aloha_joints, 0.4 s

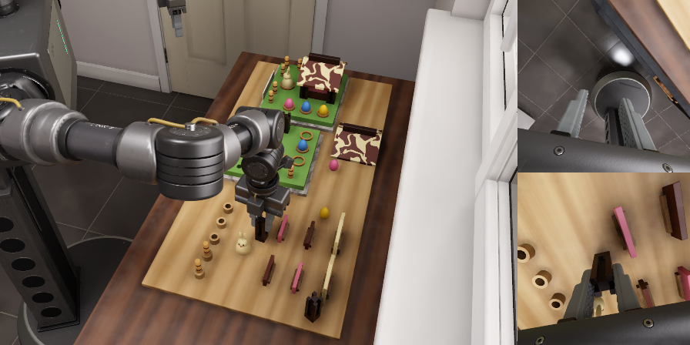R joints 107 41 -125 104 -64 7 -82, 511 -338 69, 0 0 -100, 78 -62 0, 24. L joints 128 44 -119 132 -71 19 -2, 409 290 210, 0 0 -100, 7 -100 0, 40. Torso joints 748. Camera 339 -1046 1006, 16 67 -73, 97 -22 0
[2.231, 0.761, -2.069, 2.301, -1.247, 0.335, -0.030, 0.36, 1.862, 0.722, -2.189, 1.810, -1.117, 0.116, -1.424, 0.22, 0.748]

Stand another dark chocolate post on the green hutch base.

[2.232, 0.762, -2.070, 2.303, -1.247, 0.334, -0.030, 0.36, 1.901, 0.721, -2.174, 1.827, -1.148, 0.144, -1.408, 0.19, 0.748]
